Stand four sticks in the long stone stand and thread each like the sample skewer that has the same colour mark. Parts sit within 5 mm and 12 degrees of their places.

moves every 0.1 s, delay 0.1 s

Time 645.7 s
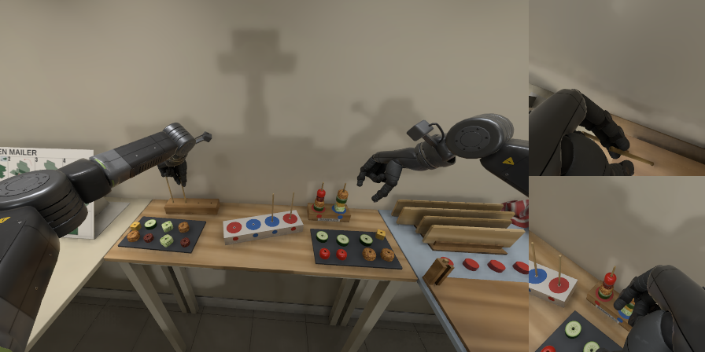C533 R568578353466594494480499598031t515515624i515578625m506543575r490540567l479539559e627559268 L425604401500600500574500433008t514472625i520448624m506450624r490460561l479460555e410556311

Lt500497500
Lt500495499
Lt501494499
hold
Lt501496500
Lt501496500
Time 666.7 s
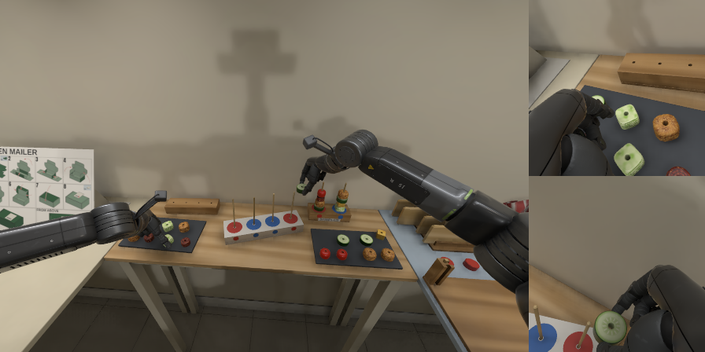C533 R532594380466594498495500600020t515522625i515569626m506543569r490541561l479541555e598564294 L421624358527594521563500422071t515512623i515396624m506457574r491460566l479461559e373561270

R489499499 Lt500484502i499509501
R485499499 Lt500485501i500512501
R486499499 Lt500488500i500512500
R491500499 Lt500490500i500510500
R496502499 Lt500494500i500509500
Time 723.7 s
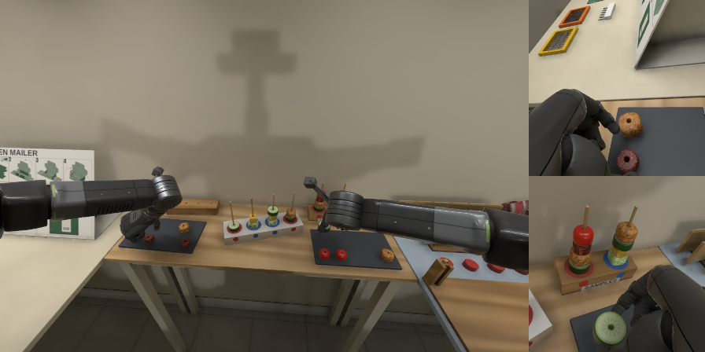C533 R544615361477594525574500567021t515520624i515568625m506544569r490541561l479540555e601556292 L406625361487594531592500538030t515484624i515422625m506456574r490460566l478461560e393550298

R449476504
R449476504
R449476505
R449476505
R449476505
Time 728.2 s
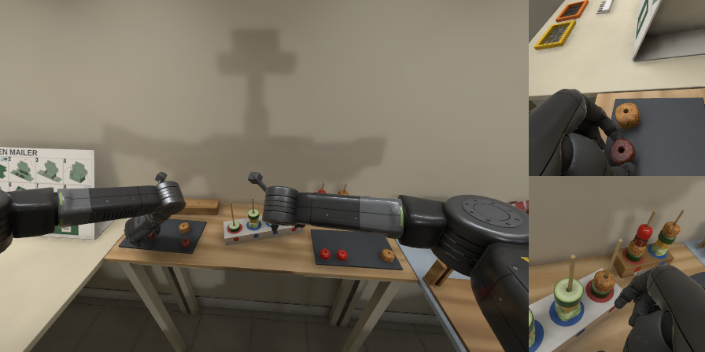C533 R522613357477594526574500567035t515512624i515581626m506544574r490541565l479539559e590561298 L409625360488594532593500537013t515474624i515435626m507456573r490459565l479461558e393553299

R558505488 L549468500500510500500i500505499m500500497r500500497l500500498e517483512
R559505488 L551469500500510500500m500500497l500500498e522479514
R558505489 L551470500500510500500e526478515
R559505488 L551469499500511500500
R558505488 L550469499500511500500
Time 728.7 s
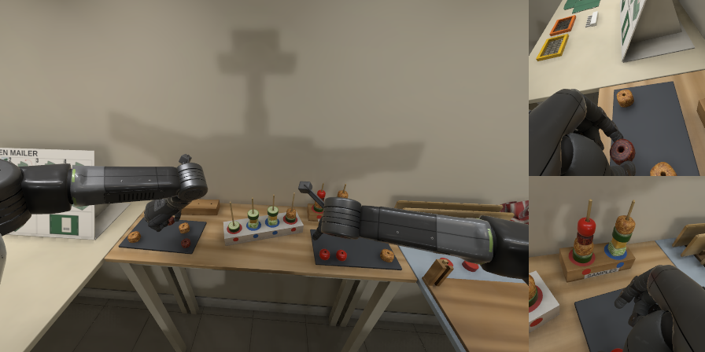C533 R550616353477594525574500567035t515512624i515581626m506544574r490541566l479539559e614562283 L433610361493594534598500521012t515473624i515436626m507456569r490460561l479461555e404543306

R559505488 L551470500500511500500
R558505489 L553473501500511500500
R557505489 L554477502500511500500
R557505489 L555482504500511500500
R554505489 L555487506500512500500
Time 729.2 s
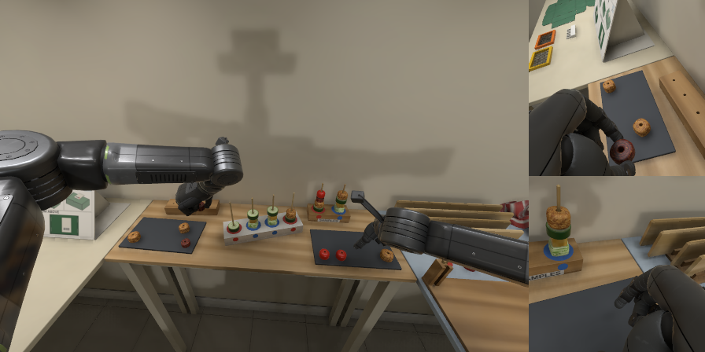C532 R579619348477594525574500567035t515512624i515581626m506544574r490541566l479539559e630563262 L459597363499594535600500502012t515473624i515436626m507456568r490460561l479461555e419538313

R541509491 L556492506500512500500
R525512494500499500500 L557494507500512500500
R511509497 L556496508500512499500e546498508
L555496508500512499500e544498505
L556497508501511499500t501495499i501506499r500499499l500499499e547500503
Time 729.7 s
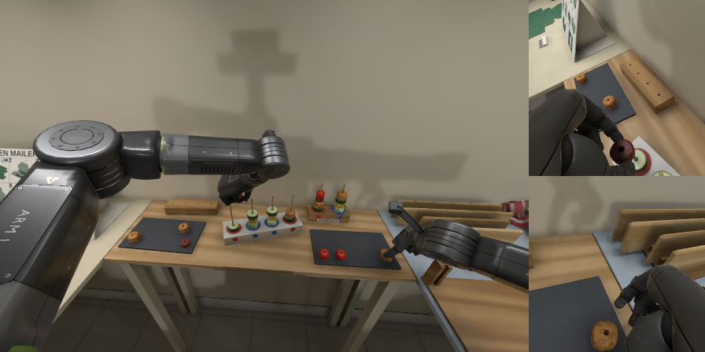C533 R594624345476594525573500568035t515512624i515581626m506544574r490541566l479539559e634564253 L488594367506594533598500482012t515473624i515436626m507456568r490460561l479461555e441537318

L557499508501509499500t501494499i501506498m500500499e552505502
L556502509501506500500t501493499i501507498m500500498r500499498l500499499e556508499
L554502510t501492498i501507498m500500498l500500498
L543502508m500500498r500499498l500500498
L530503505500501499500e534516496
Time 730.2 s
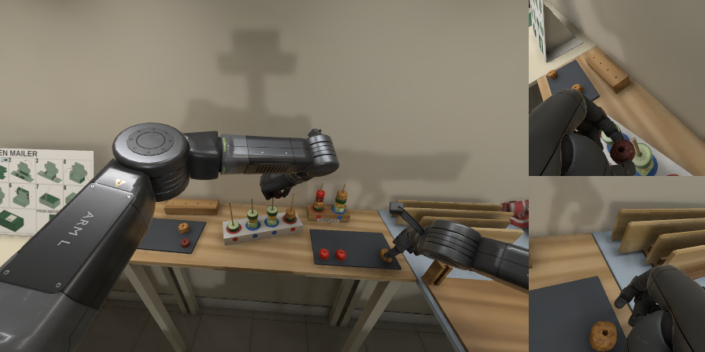C532 R594624345477594525573500568035t515512624i515581626m506544574r490541566l479539559e634564253 L516594372509594533596500471011t516472624i515437625m507456566r490459559l478459553e467541317

L514501502m500500498r499499499l500499499e517514499
Re499497502
L498498500t500495499i500505499m499500500
Lt500496500i500504499m500500502r500501501l501501501
L499500499501500500500l501501502
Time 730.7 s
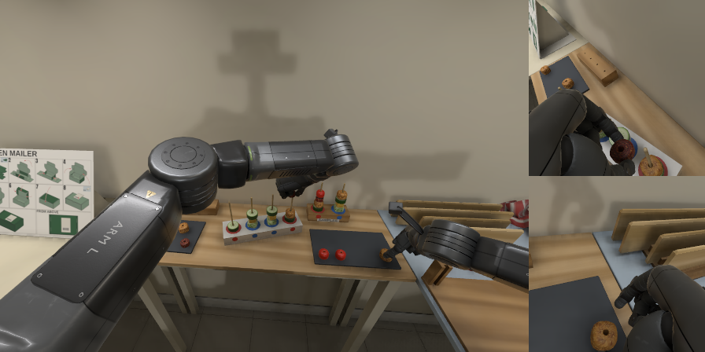C533 R594624345477594525573500568035t515512624i515581626m506544574r490541566l479539559e634563254 L522595373510594532595500470011t516472624i515436625m506456565r490458558l478459552e470544316

Lm500500502r500501502
L499499499
hold
R498498500
R497498500 L496498500
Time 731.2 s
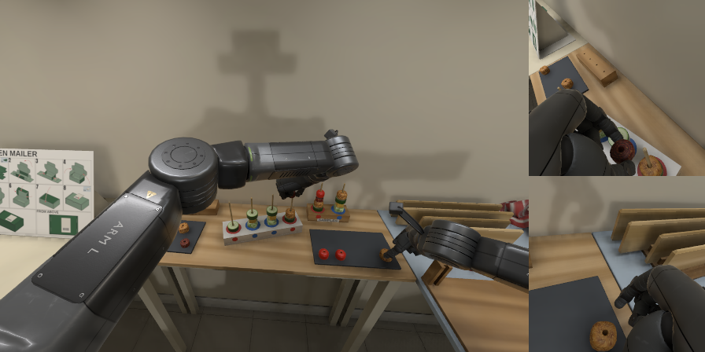C533 R594624345477594525573500568035t515512624i515581626m506544574r490541566l479539559e634563254 L522595373510594533595500470011t515472625i515436625m506456567r490459560l479460554e470544317

R497498500
hold
hold
hold
L502499505e508506499
L505500511e513512498
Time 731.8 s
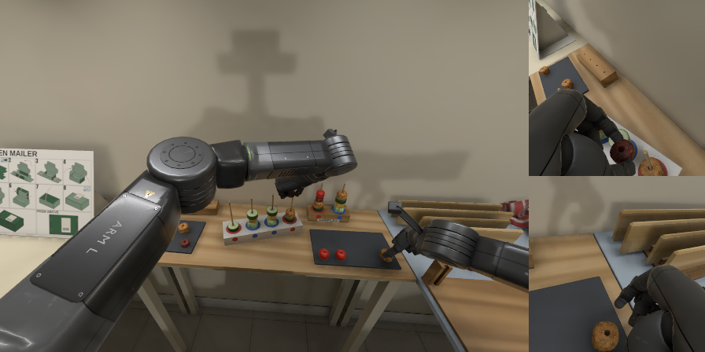C533 R594624345477594525573500568035t515512624i515581626m506544574r490541566l479539559e633563254 L521595373510594533595500470011t515472625i515436625m506456567r490459560l479460554e470545317

L506501512e516511497
L505500509e514507497
L502501505e508506498
L500502502e504507500
L499508500e501511500
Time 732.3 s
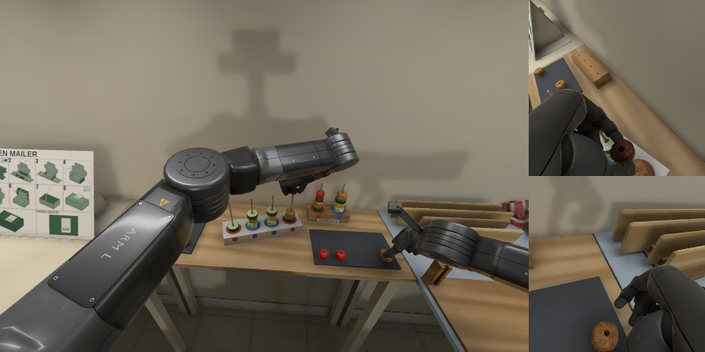C532 R593624345477594525573500568035t515512624i515581626m506544574r490541566l479539559e633563254 L524596378510594533595500470011t515472625i515436625m506456567r490459560l479460554e475549316

L498510499e501510501
L498518499e499514501
L497525499e500517502
L496534499e500522502
L495535500e500526502
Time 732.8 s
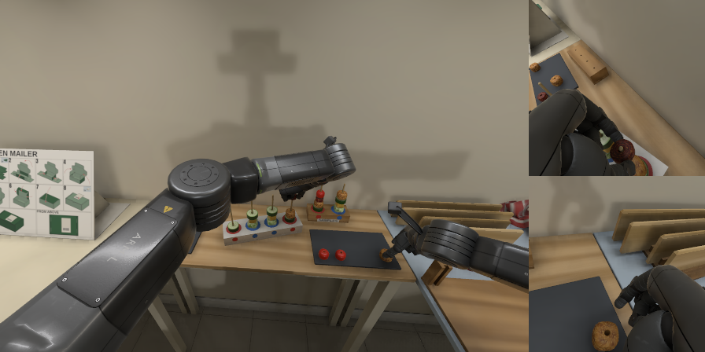C533 R593624345477594525573500568035t515512624i515581626m506544574r490541566l479539559e633563254 L524605378510594533595500470011t515472625i515436625m506456567r490459560l479460554e474556317

L496529500e499523500
L497520499
L498508499
hold
L499499499
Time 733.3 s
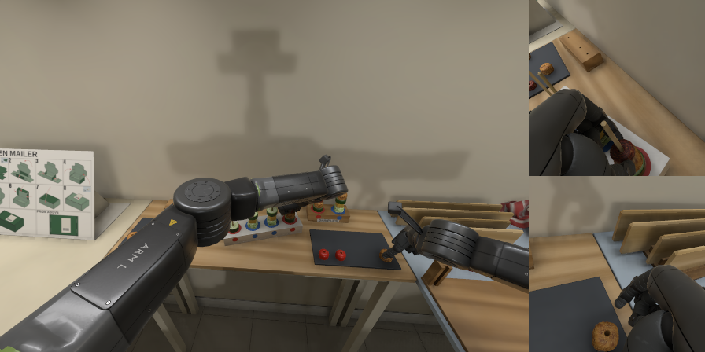C532 R594624345477594525573500568035t515512624i515581626m506544574r490541566l479539559e633563254 L523616379510594533595500470011t515472625i515436625m506456567r490459560l479460554e474563317

hold
hold
hold
hold
L500500498
hold
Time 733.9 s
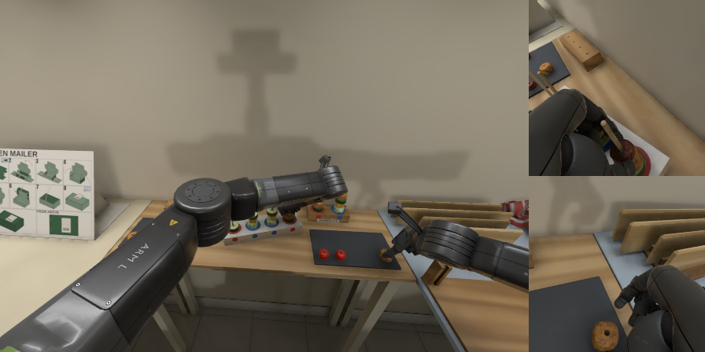C532 R594624345477594525573500568035t515512624i515581626m506544574r490541566l479539559e633563254 L523616379510594533595500470011t516472625i515436625m506456567r490459560l479460554e474563317

hold
hold
hold
R499511499t500505500i500495500 Lt500498499i500503499
R499522499 Lt500501500i500501500
R499524499500501500500t500505500i500495500 L499498500i500499500
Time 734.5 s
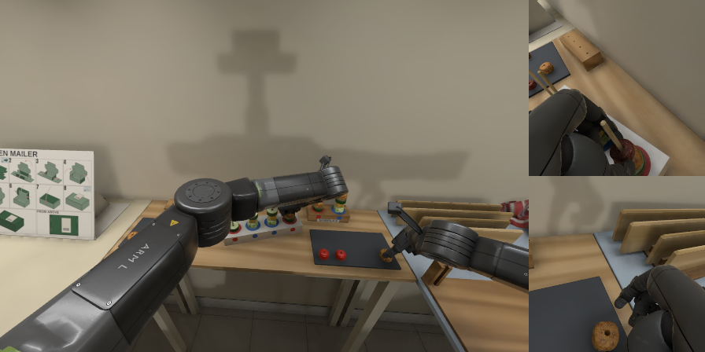C532 R594627345477594525573500568031t515515624i515578626m506544574r490541566l479539559e633565255 L523616379510594533595500470012t516472625i515435625m506456567r490459560l479460554e474564317

R499516500t500504500i500495500 L499496499t500502500i500498500
R498507499t500503500i500494500 L497489493t500502500i500498500
R498501499t500503500i500494500 L495484484t500503500i500497500
Rt500503500i500494500 L493485468500500500500t500507500i500492500m500500502r500500502l500500502
Rt500504500i500494499 L490493455500501500500t500512500i500488500m500501504r500501503l500502503
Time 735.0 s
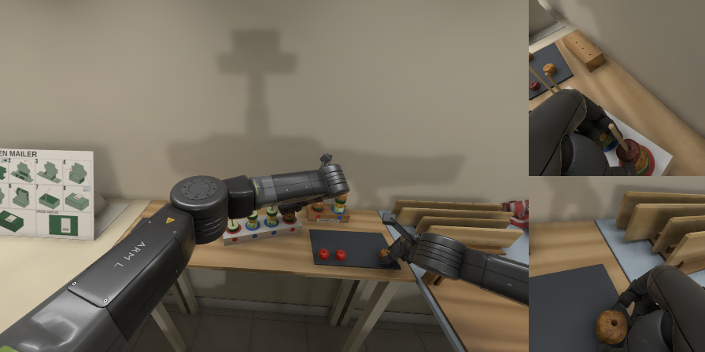C533 R593633345477594525574500567022t515520624i515570626m506544574r490541566l479539559e632567255 L522612375510594533595500470017t515476625i515432626m506456567r490459560l479460554e469561318

R499496499t500499500i500498499 L477500453500504500500i500489500r500501504e462500509
R498491499t500504500i500495499m500500499r500500499l500500499 L462504462499507500500m500500504l501501502e448499508
R495480501t501508499i501493499m500500497r500500497l501500497 L448505478499510500500m500500503r500500502l501500502e439499506
R488470503 L443506491499511500500r500500502e434499501
R473470508t501508499i501492499m500500497r500500497l501500497 L439508498499511500500m500500501e432499496
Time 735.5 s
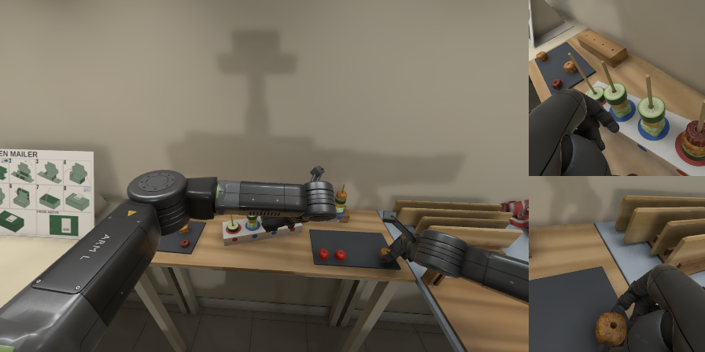C532 R592628346477594525574500567020t515521624i516567625m506544572r490541564l479539558e632565256 L507613358514594532591500460034t515487625i515419626m506457573r490460565l479462558e443562321

R458472513i500492498m500500497r500500497 L440506500499511500500l500499501e433497490
R447477516t500508499m500500497r500500497l500500498 L440506501500512501500e432498484
R446479516m500500497r500500497l500501498 L441506503500513501500e434499478
R445479516 L441505505500514500500e435496472
R446478516m500500497r500501498l500501498 L441505508500515500500
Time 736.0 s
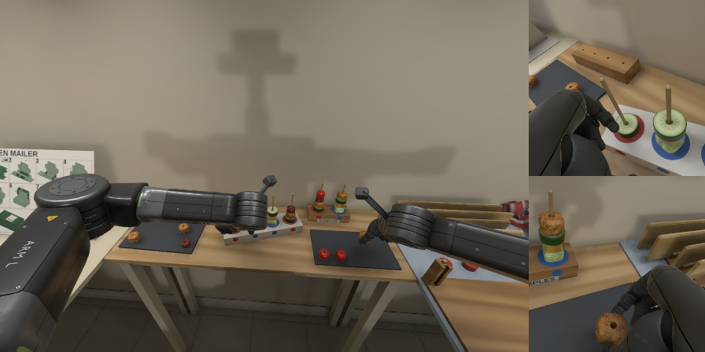C532 R571616352477594525574500567019t515521625i515567625m506544567r490540559l479540554e622561274 L478617358520594528581500441034t515487625i515419626m506457574r490460566l479461560e410560312

R447479516 L442504511500516500500
R447478517 L443503515500517500500
R447480516m500501499r499501499l500501499 L444503518500519500500e452500455
R446479516 L444503519500520500500e461498457
R448479516 L446502519500519500500
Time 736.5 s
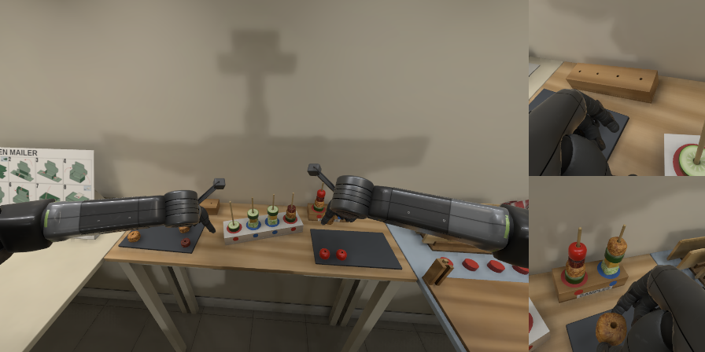C533 R544606361477594525574500567019t515521625i515567625m506544564r490542558l478541552e602556292 L450619365528594520560500420034t515487625i515419626m506457574r490460566l479461560e385560291

R448480515 L449503518501518500500
R449480516 L461507514501514500500
R451479515 L476510509501509500500
R460483512 L491508503500504500500
R472488508
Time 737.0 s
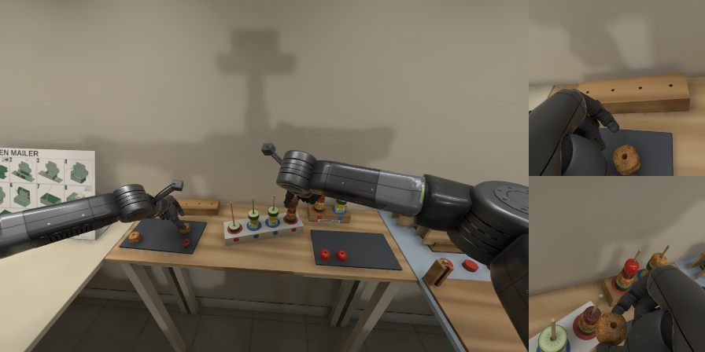C532 R519597369477594525574500567020t515521625i515567625m506545564r490542557l478541552e579552302 L431624372532594513539500408034t515487625i515419626m506457574r490460566l479461560e379561281

R487493503 L501499499
R496496500
hold
hold
hold
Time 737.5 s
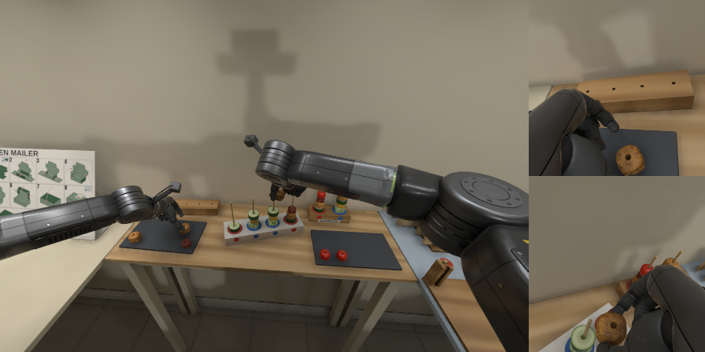C532 R513594371477594525574500567020t515521625i515567625m506545564r490542557l478541552e575551302 L431624372532594513539500408034t515487625i515419626m506457574r490460566l479461560e378561281

Rt499508499
hold
R503499499 L503498498
R504499499
hold
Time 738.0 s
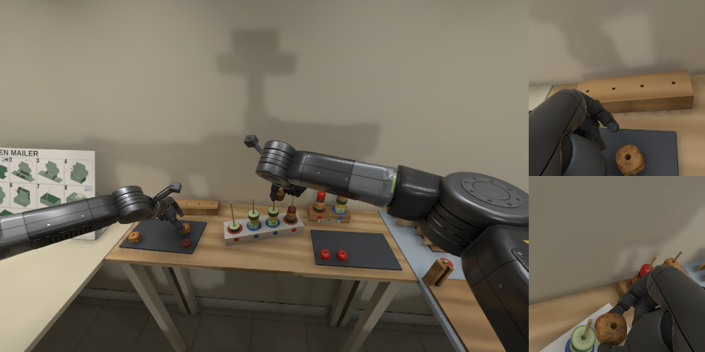C532 R514595371477594525574500567020t514521625i515567625m506545564r490542557l478541552e576551302 L431624372532594513539500408034t515487625i515419626m506457574r490460566l479461560e378561281

hold
hold
R496499505
R492499512
R491500514
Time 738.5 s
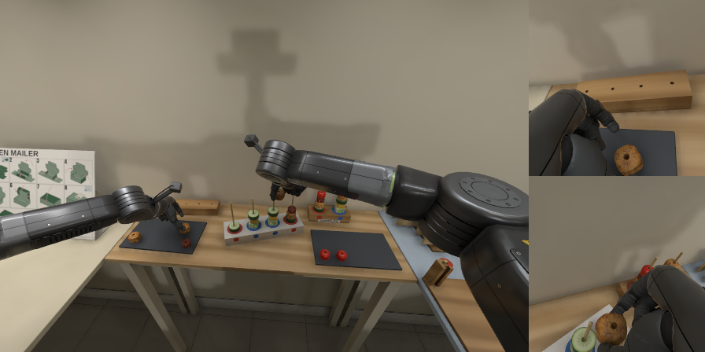C532 R512595373477594525574500567020t514521625i515567625m506545564r490542557l478541552e573552303 L431624372532594513539500408034t515487625i515419626m506457574r490460566l479461560e378561281

R493500511
R497501506
R500502502
R501505499
R500509498
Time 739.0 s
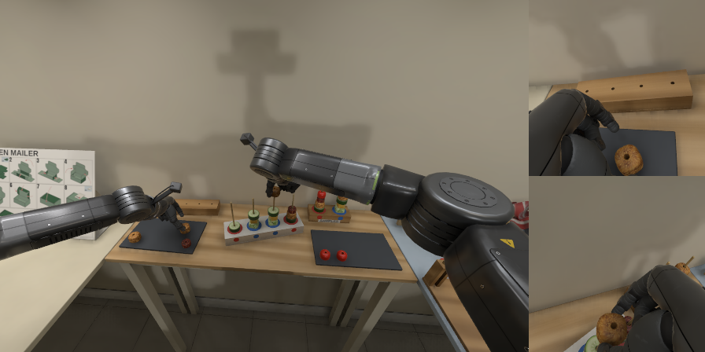C532 R510596377477594525574500567020t514521625i515567625m506545564r490542557l478541552e569552303 L431624372532594513539500408034t515487625i515419626m506457574r490460566l479461560e378561281

R500516498
R499521498
R499526498
R499526498
R500522497
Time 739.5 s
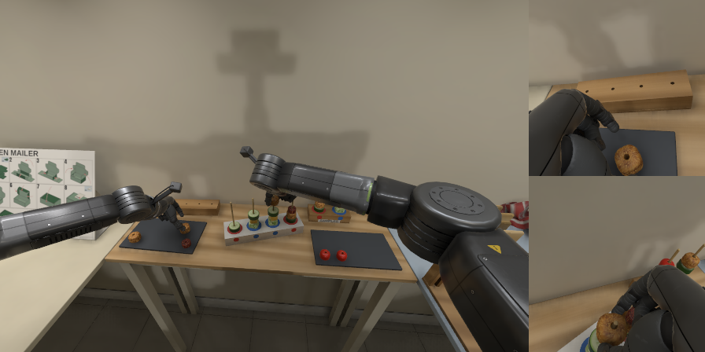C532 R510608376477594525574500568020t514521625i515567625m506545564r490542557l478541552e569558304 L431624372532594513539500408034t515487625i515419626m506457574r490460566l479461560e378561281

R501514498
R501507498
hold
hold
hold
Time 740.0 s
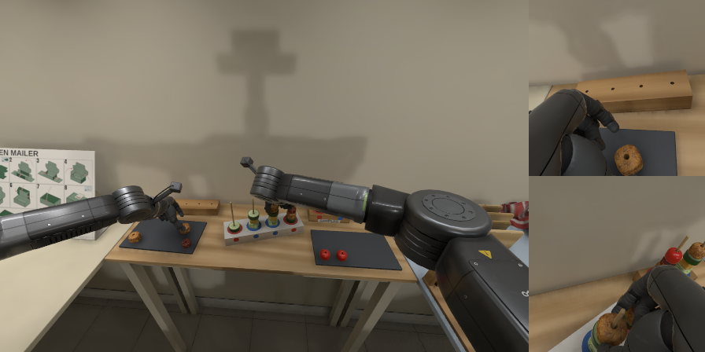C532 R509612376477594525574500567020t514521625i515567625m506545564r490542557l478541552e569560304 L431624372532594513539500408034t515487625i515419626m506457574r490460566l479461560e378561281

Rt501508498i501494499
Rt501506499i501495499 L501501499t500497500i500503500
Rt500502500i500498500 L501511499t500495500i500505500
R501499498t500499500i500500499 L502522499i500505500
R501498498t500499500i500501500 L501523498t500496500i500505500
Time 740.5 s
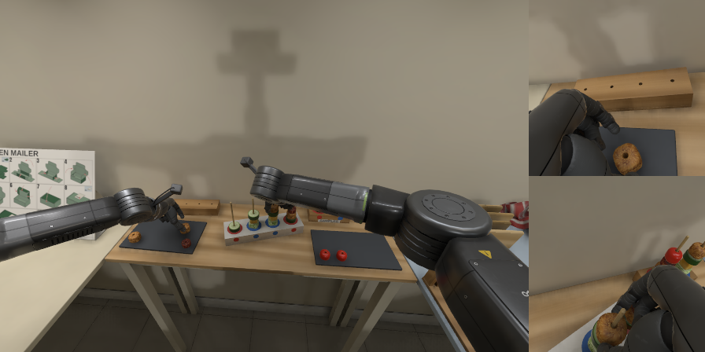C532 R509612376477594525574500567021t514521625i515568625m506545564r490542557l478541552e569560304 L431629372532594513539500408028t515483625i515424626m506457574r490460566l479461560e379562282

R501496498t500498500i500502500 L501516498t500496500i500506500
R503489494500499500500t500498500i500502500 L501506499t500496500i500506500
R507484489500497500500t500495500i500506500m500500502r500500501l500499501 Lt500495500i500506500
R513489480500491500500t500494500i500509500m500499505r500500502l501498503 Lt500495500i500506500
R520500472500485500500t500497500m500499507r500498506l501497503 Lt499495500i500506500
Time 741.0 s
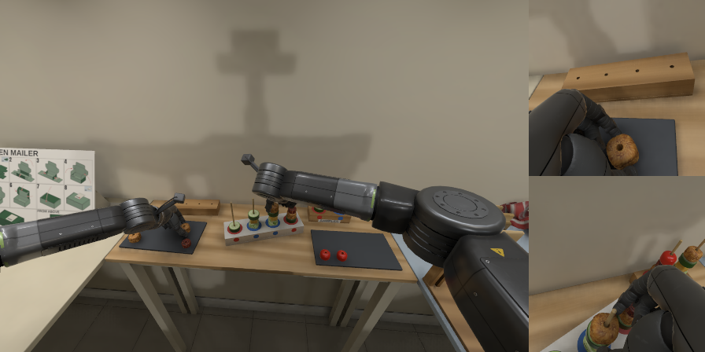C533 R512608372476594524570500571029t514515625i515575626m506544567r490542558l478540553e575558303 L432633372532594513539500408019t516478625i515431626m506457574r490460566l479461560e380564282

R529508468500481500500t501499500r500499505l500499505 L501496499t499497499i500504499
R535510469500480501500m500500504l500500504 L502491499t500493498i501508498m500500498r500500497l500500498
R542511471500480500500m500500503r500500502 L503481499t501492498m500500497
R545510472500480500500r500500502l501500502 L507471498t501490498i501509498m500500497r500500497l501500497e498489498
R547510474499480500500r500500502 L519464496m500500497r500500497
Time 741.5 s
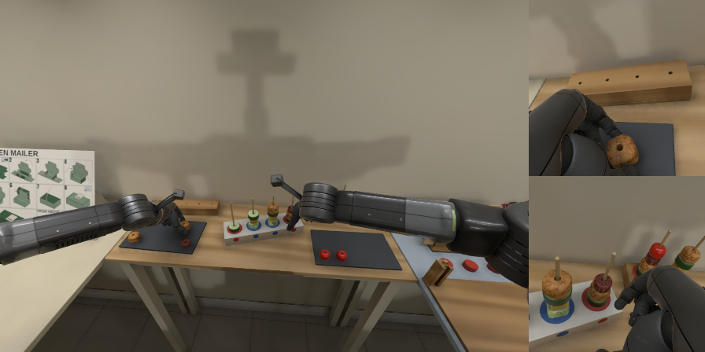C533 R529612357470594515543499590032t515514625i515579625m506544574r490541564l479539559e604559291 L432627371532594513539500408017t515477624i515433626m507457571r490460563l479461557e379562282

R547510476499480500500 L532462493t501491499m500500497r500500497l501499498
R546511480500481500500 L541463492500501500500t501492499m500500497r500500497l500500498
R545511483500481501500 L542465493
R544511486499480501500 L544465493m500500497r500499498l500500498
R541511488500481500500 L543465492
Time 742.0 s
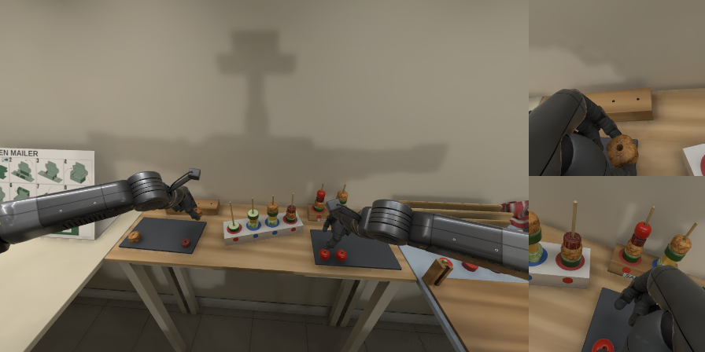C532 R551618348466594503510500600032t515514625i515579625m506544574r490541566l479539559e625561271 L451609369532594513538500408017t515477625i515433626m507457567r490460559l479460554e383557289

R531513492500486500500e512500481 L542466492e521482522
R520515494500491500500e509503485 L540467492m500499499r500499499l500499499e523480521
R509510497 L532474494
L523480495
R500500499 L511490497
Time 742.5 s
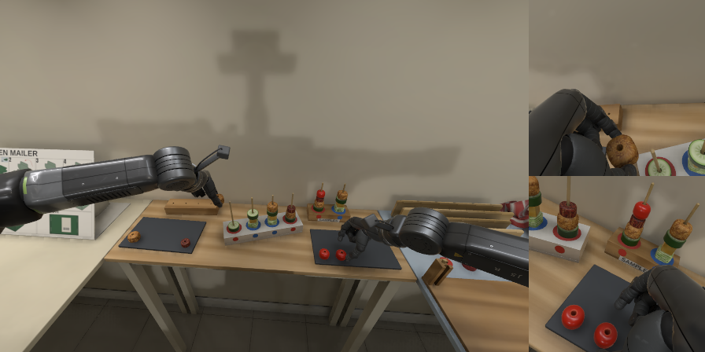C532 R560624345466594498496500600032t515514625i515579625m506544574r490541566l479539559e629562264 L468595366532594513538500408017t515477625i515433626m507456565r490458558l478459553e392549298

hold
hold
hold
hold
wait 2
R499499499
